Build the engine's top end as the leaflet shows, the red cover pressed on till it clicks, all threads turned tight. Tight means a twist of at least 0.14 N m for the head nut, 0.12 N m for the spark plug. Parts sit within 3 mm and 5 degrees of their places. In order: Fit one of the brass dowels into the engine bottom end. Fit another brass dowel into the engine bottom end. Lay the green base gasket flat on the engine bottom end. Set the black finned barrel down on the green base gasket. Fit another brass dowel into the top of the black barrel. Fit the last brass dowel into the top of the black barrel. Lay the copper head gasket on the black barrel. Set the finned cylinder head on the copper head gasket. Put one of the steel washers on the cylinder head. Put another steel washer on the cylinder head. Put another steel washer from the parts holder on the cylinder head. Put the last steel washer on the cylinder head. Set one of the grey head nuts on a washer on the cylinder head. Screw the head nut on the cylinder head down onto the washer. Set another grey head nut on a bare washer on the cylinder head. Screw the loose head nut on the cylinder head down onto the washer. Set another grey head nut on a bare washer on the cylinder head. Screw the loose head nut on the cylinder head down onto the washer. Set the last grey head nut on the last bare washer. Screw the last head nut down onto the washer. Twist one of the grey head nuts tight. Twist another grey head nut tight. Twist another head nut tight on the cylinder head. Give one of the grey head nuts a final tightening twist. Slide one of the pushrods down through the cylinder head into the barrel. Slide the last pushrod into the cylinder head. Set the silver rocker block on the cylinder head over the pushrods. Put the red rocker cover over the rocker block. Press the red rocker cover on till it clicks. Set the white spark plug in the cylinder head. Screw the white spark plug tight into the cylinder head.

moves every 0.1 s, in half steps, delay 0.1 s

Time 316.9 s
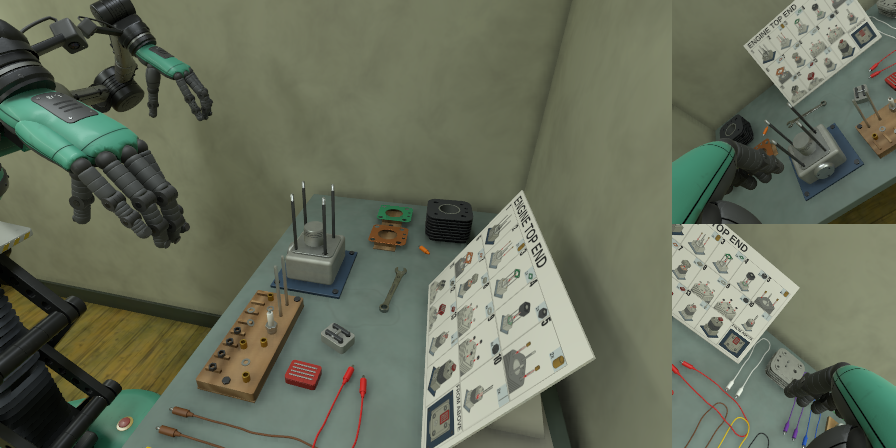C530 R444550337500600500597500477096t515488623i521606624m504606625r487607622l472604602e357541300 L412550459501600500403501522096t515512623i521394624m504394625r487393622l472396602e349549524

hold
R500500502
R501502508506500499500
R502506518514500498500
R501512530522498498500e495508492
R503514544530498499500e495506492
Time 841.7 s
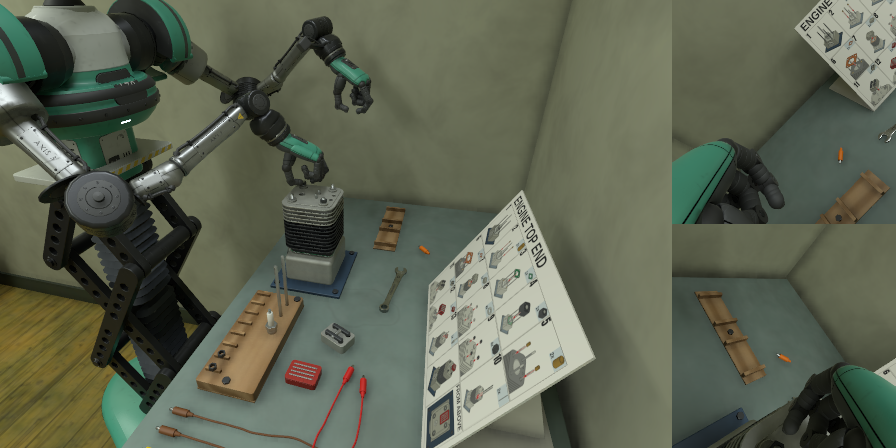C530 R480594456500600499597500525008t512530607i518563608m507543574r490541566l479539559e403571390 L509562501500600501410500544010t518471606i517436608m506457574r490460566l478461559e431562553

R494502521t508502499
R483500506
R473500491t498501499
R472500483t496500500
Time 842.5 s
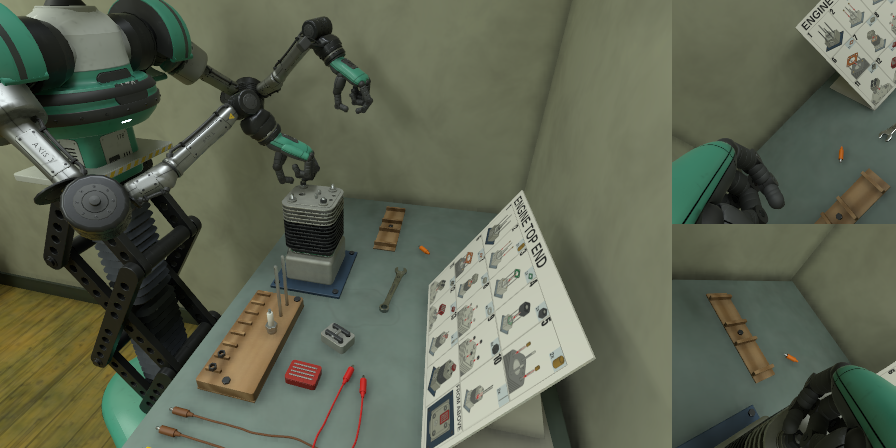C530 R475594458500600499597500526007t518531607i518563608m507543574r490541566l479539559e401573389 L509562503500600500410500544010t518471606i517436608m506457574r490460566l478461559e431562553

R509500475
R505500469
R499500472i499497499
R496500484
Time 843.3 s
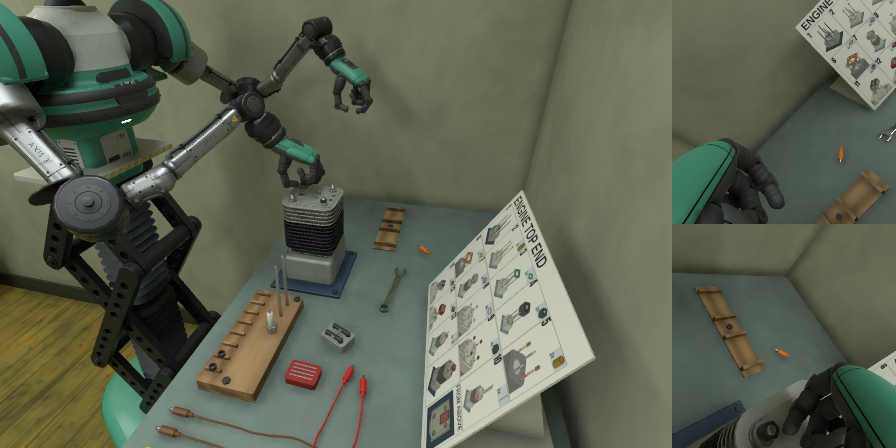C530 R479594453500600499597500526006t518531607i518562607m507543574r490541566l479539559e400572387 L509562502500600500410500544010t518471606i517436608m506457574r490460566l478461559e431562553

R511500513
R497500510
R489500513
R488500517t502500500
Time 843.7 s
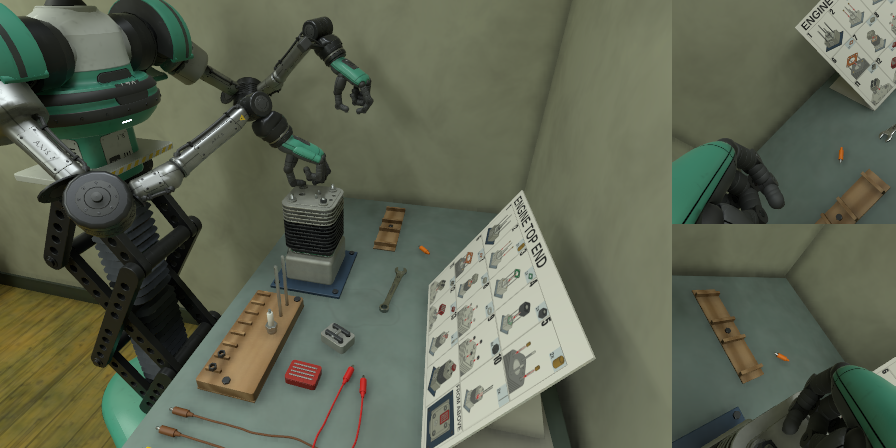C530 R481594454500600499597500525006t516532606i518563608m507543574r490541566l479539559e403571389 L509562502500600500410500544010t518471606i517436608m506457574r490460566l478461559e431562553

R490500523
R493500527t505500500
R499500528t507500500
R503502526t508501499
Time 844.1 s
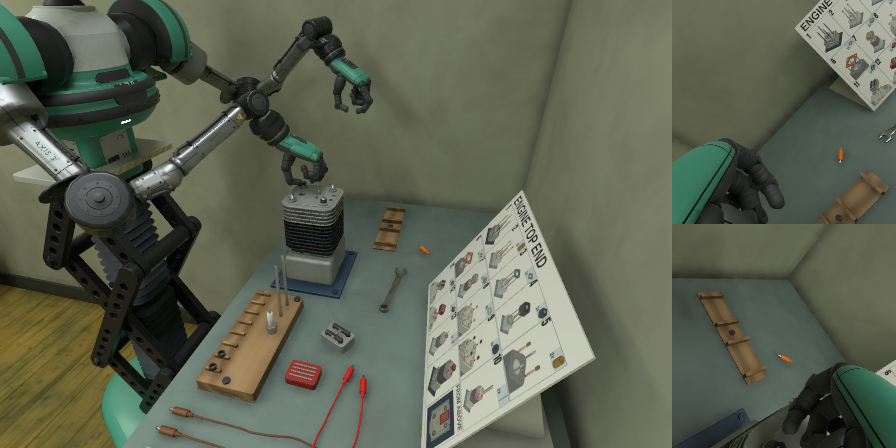C530 R479594457500600499597500526008t515530608i518563608m507543574r490541566l479539559e403571391 L508562502500600500410500544010t518471606i517436608m506457574r490460566l478461559e431562553

R496502515t504502498
R480502504t501502499
R471500491t498501500
R472498483t497500500
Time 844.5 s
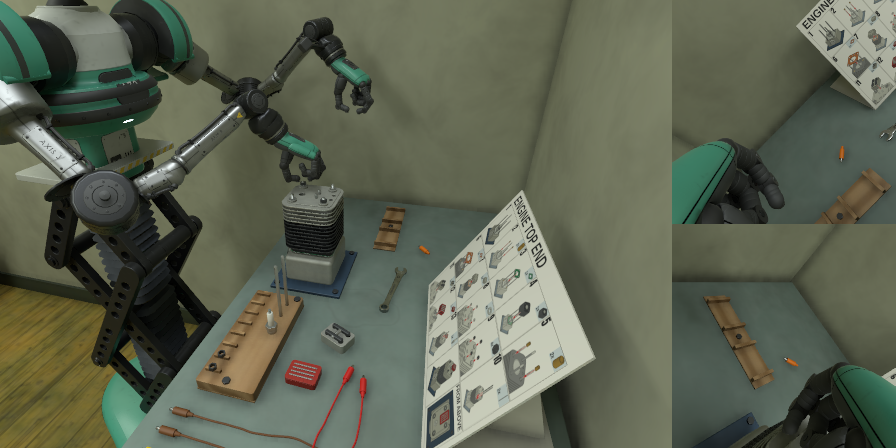C530 R477595460500600499597500526006t520531606i518563608m507543574r490541566l479539559e403572392 L509563503500600500410500544010t518471606i517436608m506457574r490460566l478461559e431562553

R486498483
R503500490
R511502487i500498499
R510500481
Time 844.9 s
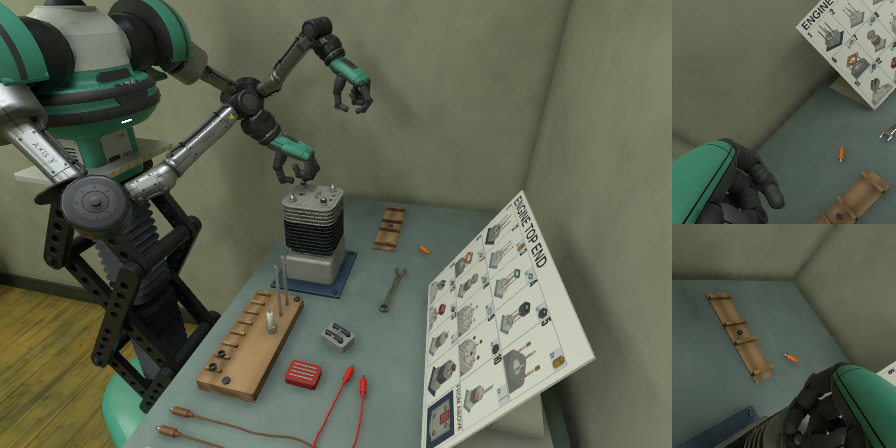C530 R475594458500600499597500526007t518531606i518563608m507543574r490541566l479539559e401573390 L509562503500600500410500544010t518471606i517436608m506457574r490460566l478461559e431562553

R507500475
R505500471
R499502472
R496502482i500496498
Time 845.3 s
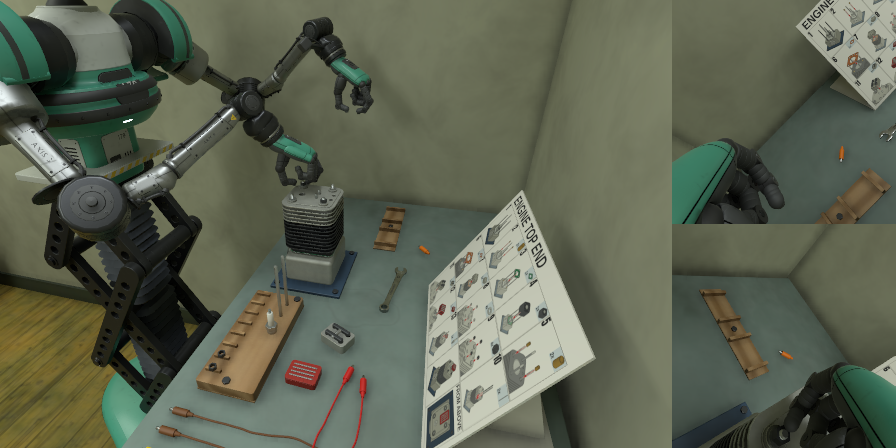C530 R477594454500600499597500526008t518531606i518565608m507543574r490541566l479539559e400573388 L509563502500600500410500544010t518471606i517436608m506457574r490460566l478461559e431562553

R507502491
R520498498i500498499
R518498502i500500501
Ri500501501
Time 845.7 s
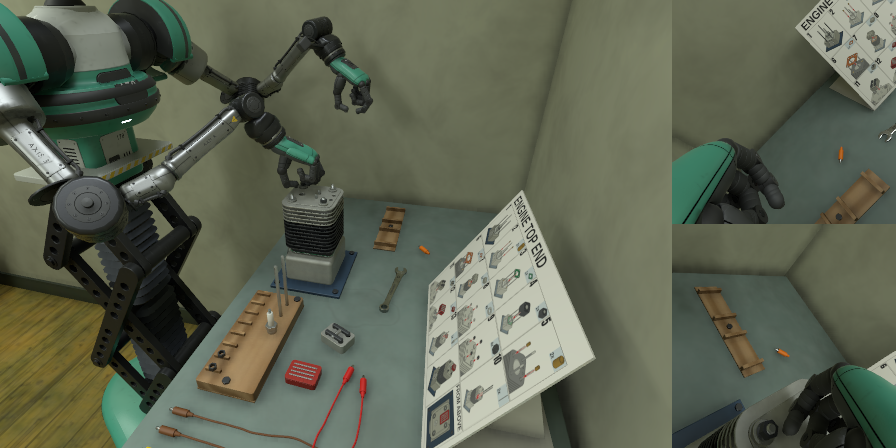C530 R479594452500600499597500526006t518531606i518561607m507543574r490541566l479539559e400572387 L509562502500600500410500544010t518471606i517436608m506457574r490460566l478461559e431562553

hold
hold
hold
R500500500
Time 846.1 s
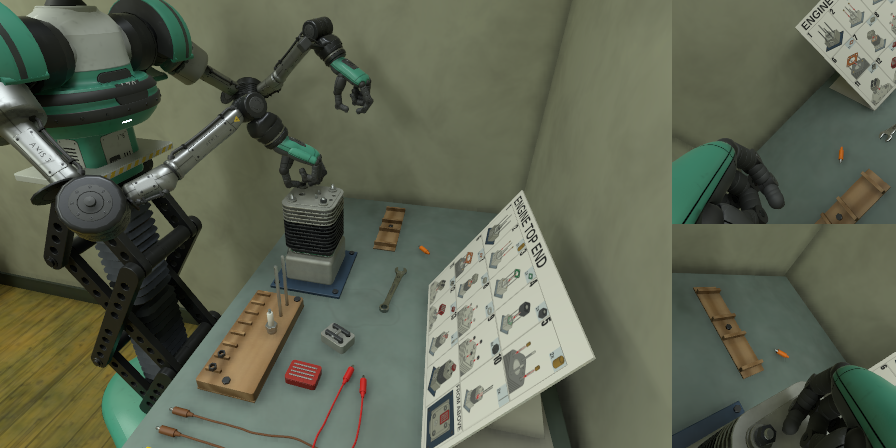C530 R479594453500600499597500526006t518531606i518562608m507543574r490541566l479539559e401572388 L509562502500600500410500544010t518471606i517436608m506457574r490460566l478461559e431562553

R506500503
R517500510
R516500514
R503500512
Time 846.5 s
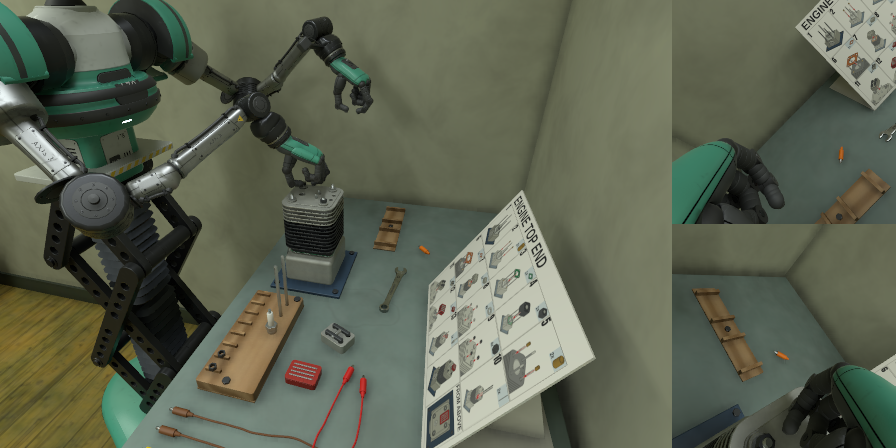C530 R481594454500600499597500526006t517531606i518562608m507543574r490541566l479539559e402572389 L509562502500600500410500544010t518471606i517436608m506457574r490460566l478461559e431562553

R491500511e502498500
R488500515
R490500521t503500501
R493500525
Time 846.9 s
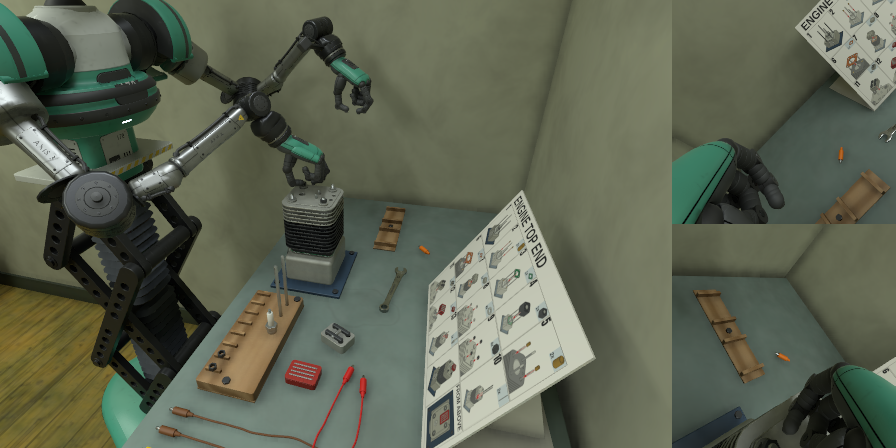C530 R480594455500600499597500525006t514532606i518562608m507543574r490541566l479539559e403571389 L509562502500600500410500544010t518471606i517436608m506457574r490460566l478461559e431562553

R495500529t507500501
R501502530
R500504522t507502499
R489502509t503502498
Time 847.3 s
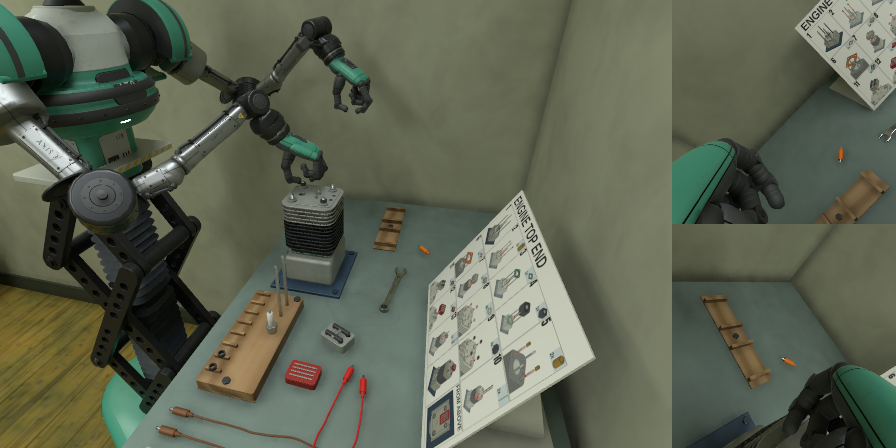C530 R480594460500600499597500526007t519530607i518562608m507543574r490541566l479539559e403571392 L508562502500600500410500544010t518471606i517436608m506457574r490460566l478461559e431562553

R473500497t499501499
R470498483t497500500
R478498482
R494498487
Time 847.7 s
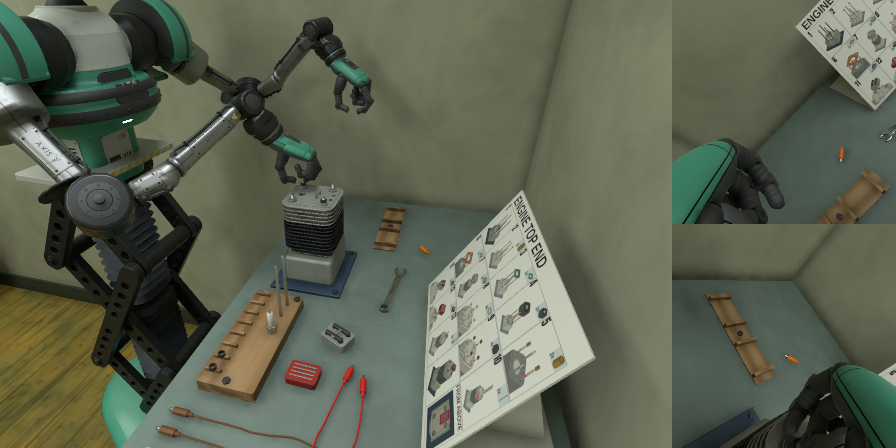C530 R475595459500600499597500526006t519532606i518562608m507543574r490541566l479539559e401573391 L509562502500600500410500544010t518471606i517436608m506457574r490460566l478461559e431562553

R507500489
R512502485
R510500479i499500500
R507500473
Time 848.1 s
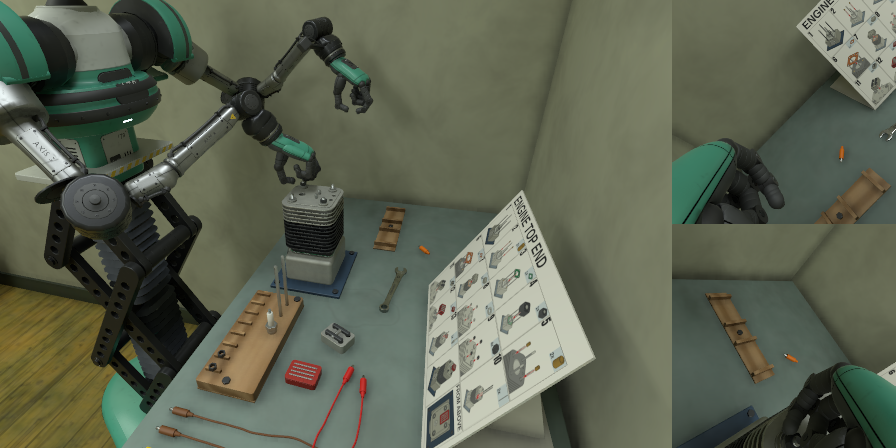C530 R476594458500600499596500526006t518531607i519563608m507543574r490541566l479539559e401573389 L509563503500600500410500544010t518471606i517436608m506457574r490460566l478461559e431562553

R503502470
R497502474
R500502486i500496499
R515500494
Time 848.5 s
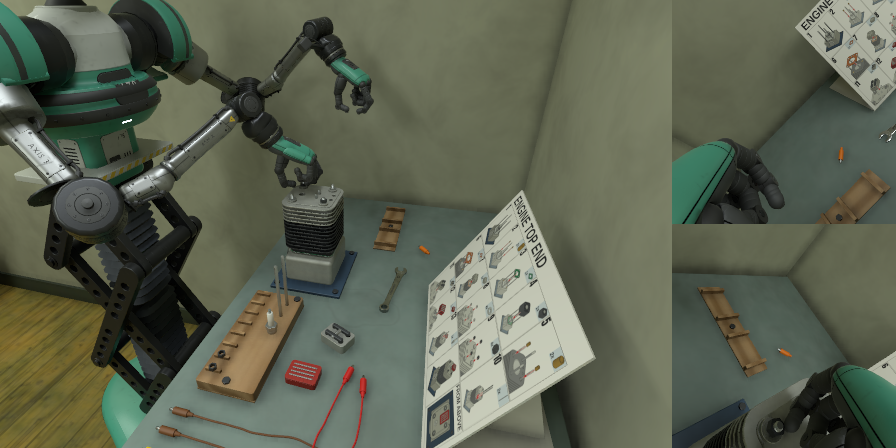C530 R476594453500600499597500526007t518531607i518564608m507543574r490541566l479539559e400572387 L509562502500600500410500544010t518471606i517436608m506457574r490460566l478461559e431562553

R527498503i500499500
R529498511
R520500514
R503500512
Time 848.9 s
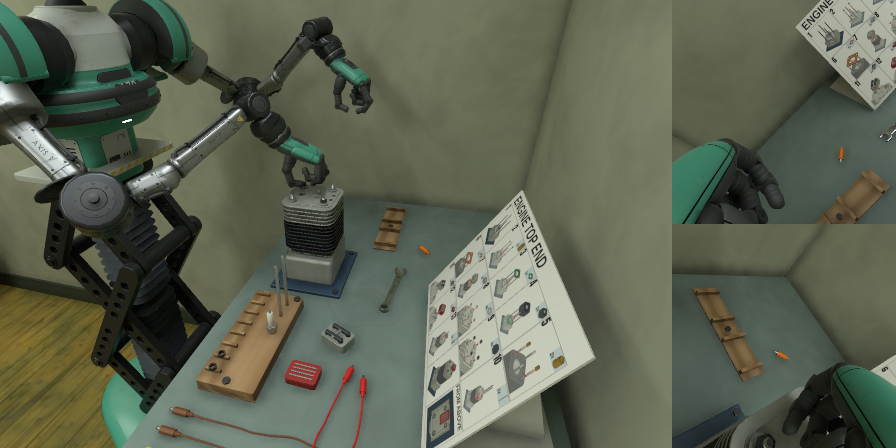C530 R481594454500600499597501526007t517531607i518562608m507543574r490541566l479539559e402571388 L509562502500600500410500544010t518471606i517436608m506457574r490460566l478461559e431562553

R493500511
R488500515
R490500521t502501499
R495500525t504501499
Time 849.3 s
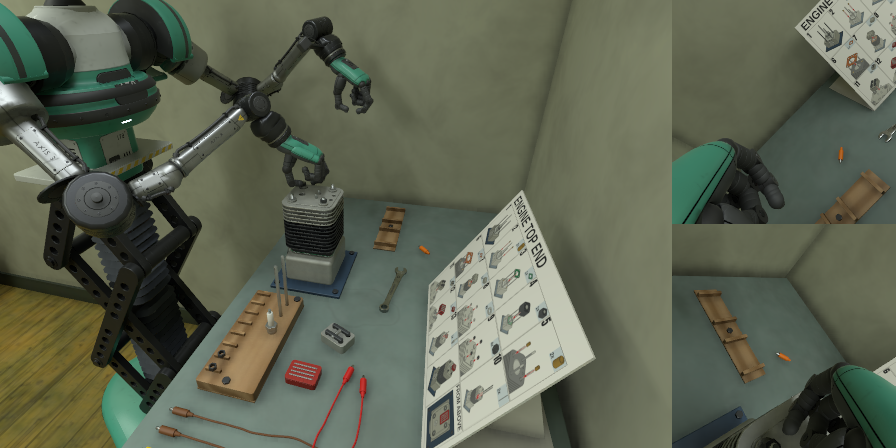C530 R480595455500600499597500525007t515530607i518562608m507543574r490541566l479539559e402571390 L509562502500600500410500544010t518471606i517436608m506457574r490460566l478461559e431562553

R499500526
R504500522t504503498
R502502514
R487502506t500501499
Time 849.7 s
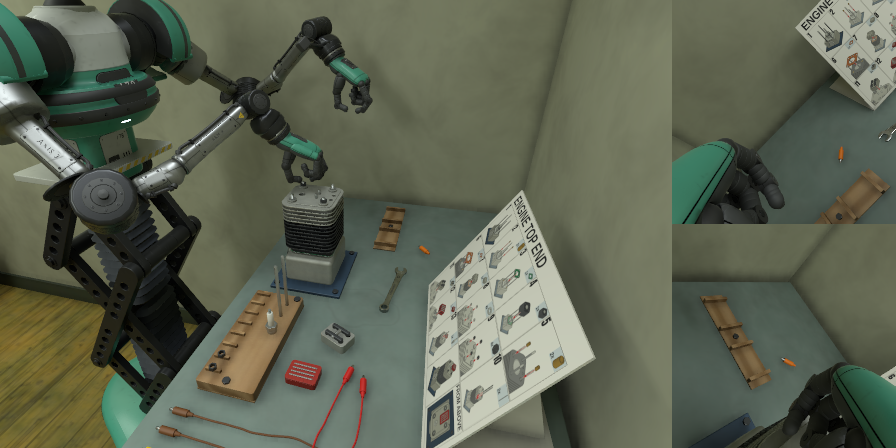C530 R480594460500600499597500526006t519531606i518562608m507543574r490541566l479539559e403571392 L509562502500600500410500544010t518471606i517436608m506457574r490460566l478461559e431562553

R473500495t499499501
R468498487t498499501
R478498484
R497500488
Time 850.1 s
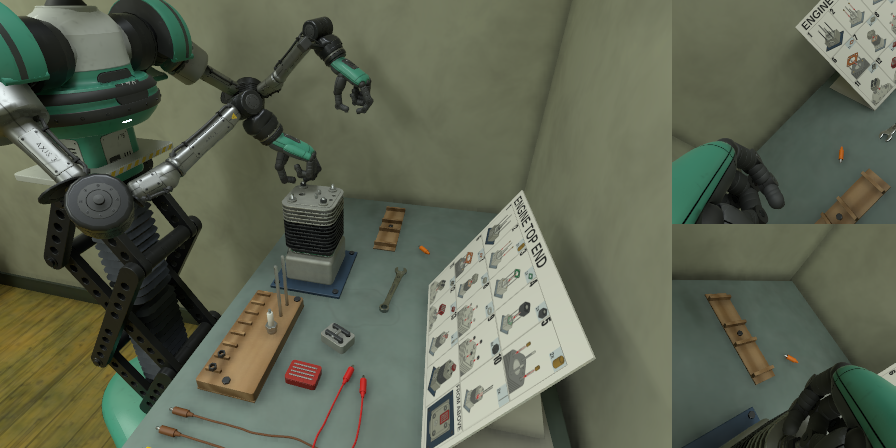C530 R475594459500600499597500526006t518531606i518562608m507543574r490541566l479539559e401573391 L509562502500600500410500544010t518471606i517436608m506457574r490460566l478461559e431562553

R509500489
R510502483
R510502477i500501501
R507502473
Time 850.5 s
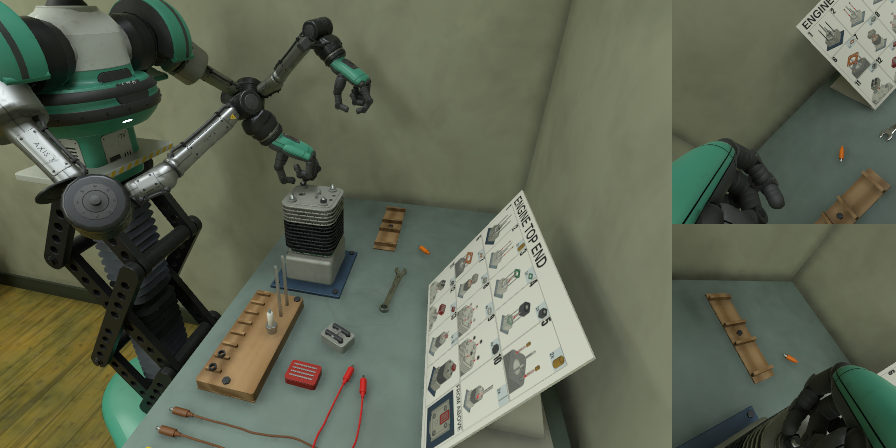C530 R476594458500600499596500527006t518531606i519562607m507543574r490541566l479539559e400573389 L509563503500600500410500544010t518471606i517436608m506457574r490460566l478461559e431562553

R504502467i499501501
R504502463
R510504465
R516502482i499496498
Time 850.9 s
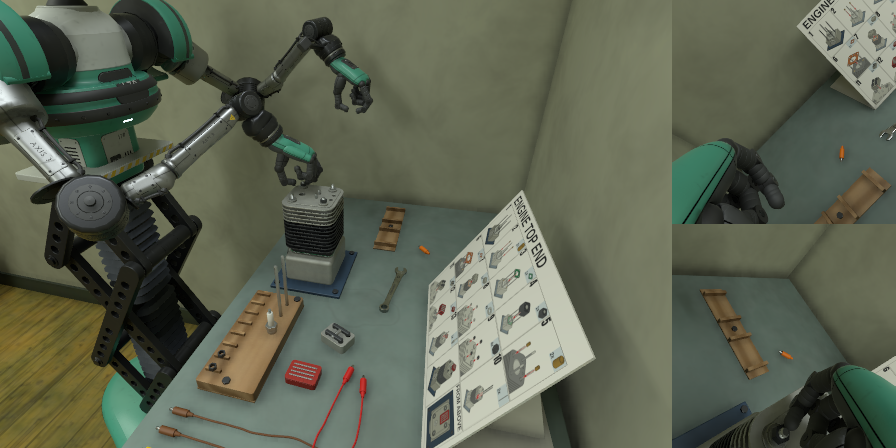C530 R476594454500600499597500526008t518531606i517566609m507543574r490541566l479539559e400573387 L509563503500600500410500544010t518471606i517436608m506457574r490460566l478461559e431562553

R519500494i500498499
hold
hold
hold
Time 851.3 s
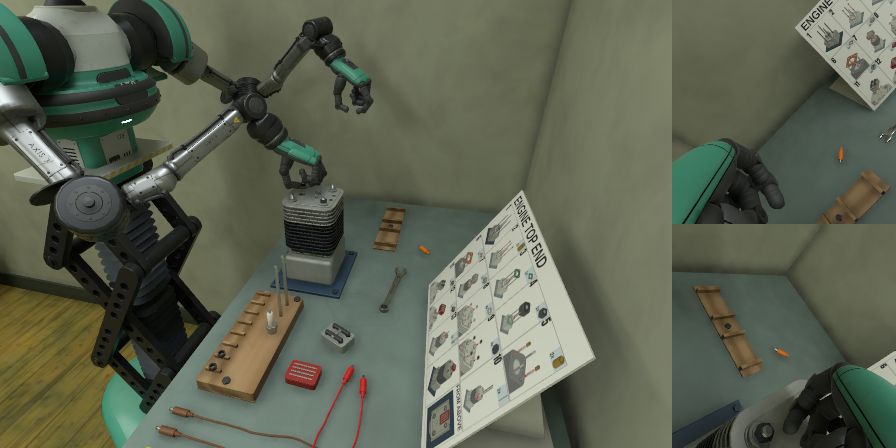C530 R479595452500600499597500526007t517531607i518563608m507543574r490541566l479539559e401572387 L509562502500600500410500544010t518471606i517436608m506457574r490460566l478461559e431562553

hold
R511500505e510492503
R518500514
R512500515
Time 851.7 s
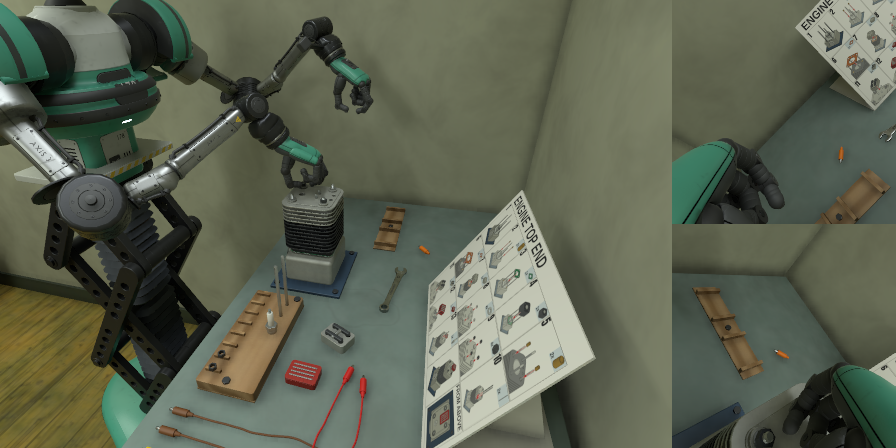C530 R480595453500600499597500525007t517531607i518563608m507543574r490541566l479539559e401571388 L509562502500600500410500544010t518471606i517436608m506457574r490460566l478461559e431562553

R497500512
R489500513
R488500517
R490500523t504500500
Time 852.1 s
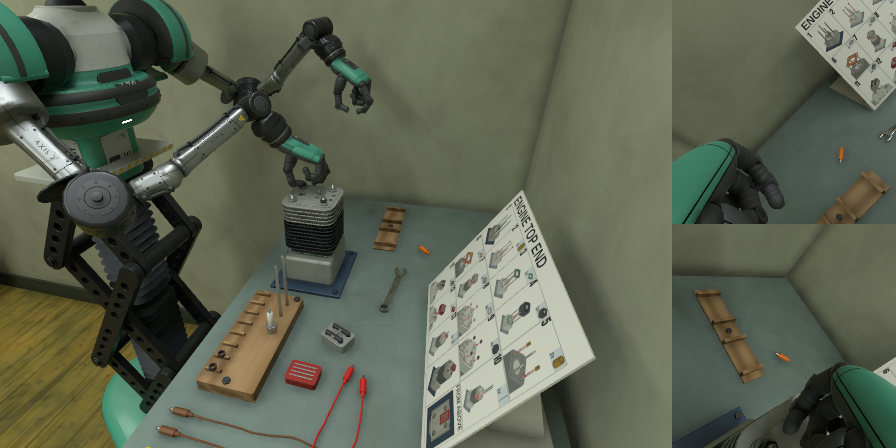C530 R481595455500600499597500525007t514531606i518563608m507543574r490541566l479539559e403571389 L509562502500600500410500544010t518471606i517436608m506457574r490460566l478461559e431562553

R495500527t506501500
R501500526t507502499
R504500522
R495502511500500500500t501502499
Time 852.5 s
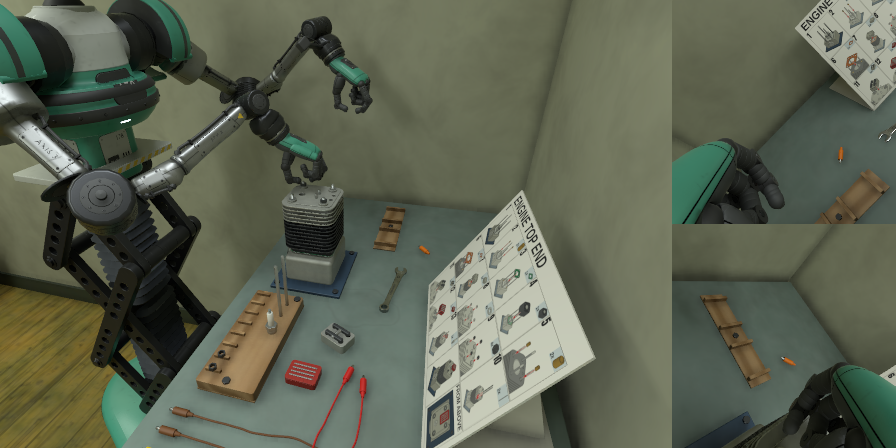C530 R480594459500600499597500526007t519531607i518563608m507543574r490541566l479539559e403571391 L508562502500600500410500544010t518471606i517436608m506457574r490460566l478461559e431562553

R478500500t498500500
R471500489
R472500485
R486498485
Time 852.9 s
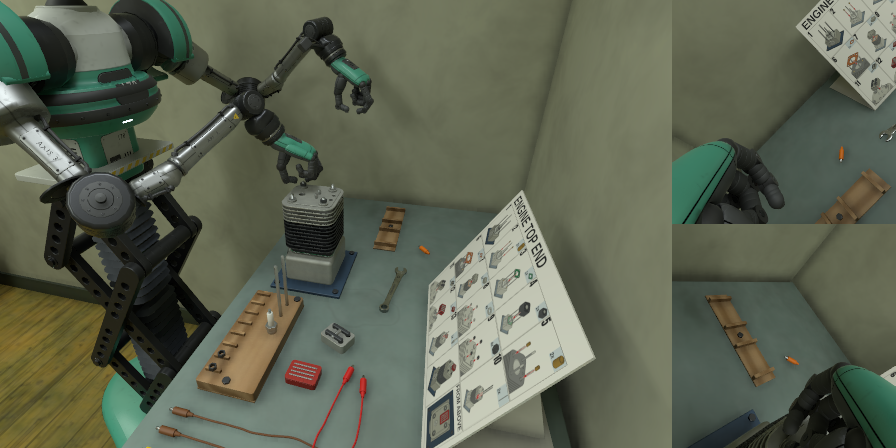C530 R476595459500600499597500526006t518531606i518563608m507543574r490541566l479539559e402572391 L509562502500600500410500544010t518471606i517436608m506457574r490460566l478461559e431562553

R503498490
R511500487
R510502483
R510502477
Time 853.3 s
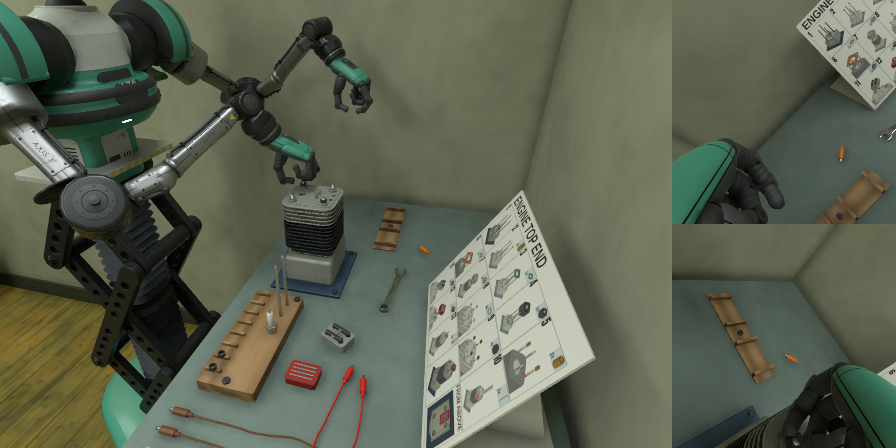C530 R475594458500600499596500527006t518531606i518561607m507543574r490541566l479539559e401573389 L509562503500600500410500544010t518471606i517436608m506457574r490460566l478461559e431562553

R507500471i500503501
R506500465i499503502
R508502463i499503501
R520502464
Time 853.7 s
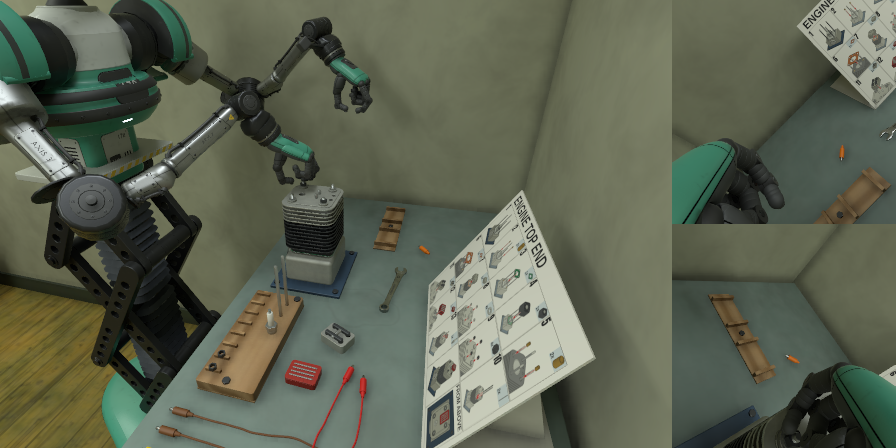C530 R475594458500600500596500528006t518531606i519562608m507543574r490541566l479539559e400573388 L508562504500600500410500544010t518471606i517436608m506457574r490460566l478461559e431562553

R534502464i498502501
R543502469i497503502
R543500473
R523502489
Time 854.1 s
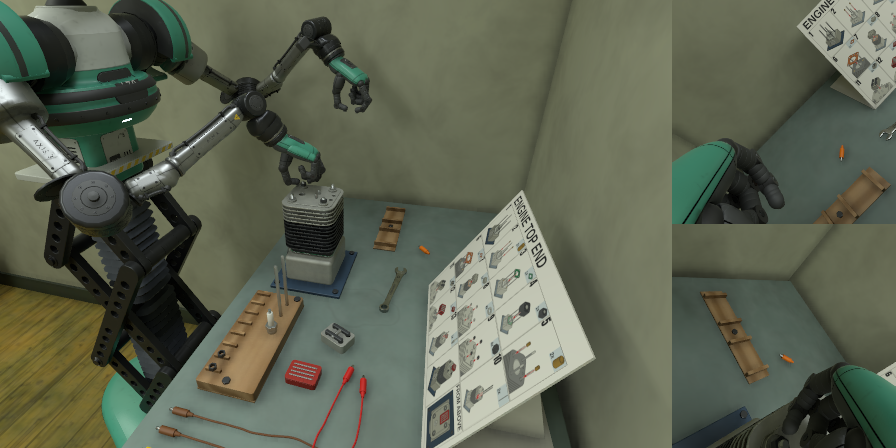C530 R480594455500600498597500526007t518531606i518563608m507543574r490541566l479539559e401572388 L508562503500600500410500544010t518471606i517436608m506457574r490460566l478461559e431562553

R501500508i500499499
R490498517
R488496521
R492498523
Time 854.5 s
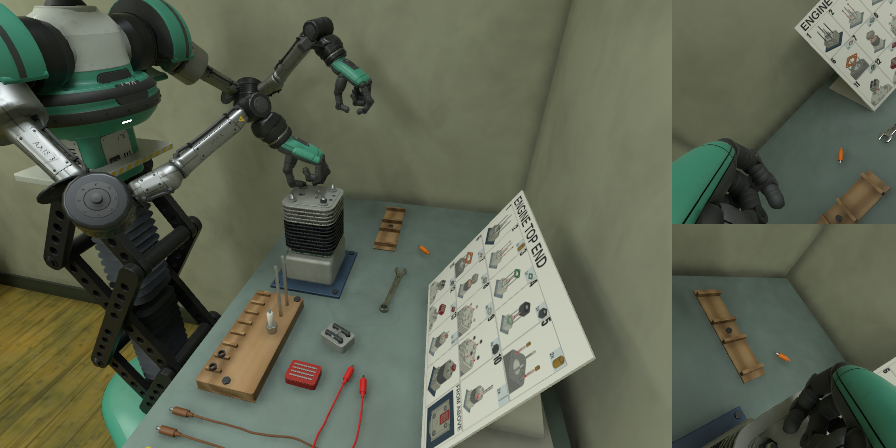C530 R481595455500600499597500525008t515530607i518563608m507543574r490541566l479539559e402571389 L509562502500600500410500544010t518471606i517436608m506457574r490460566l478461559e431562552

R495500525
R499500526t507502499
R499500528t510502499
R489502527t512503499
